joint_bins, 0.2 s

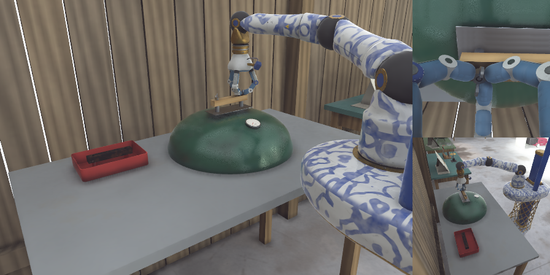R joints 35 77 86 57 103 -94 141, 662 -70 191, 0 0 -100, 49 87 0, 11, tips 0 -15 133, 11 6 132, -8 8 132. Torso joints 562. Base. Camera -259 693 481, 78 -51 -36, -56 -83 -3

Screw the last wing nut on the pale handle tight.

129 128 128 129 128 128 123 20 128 125 129 127 128 128 128 129 128 128 128 128 128
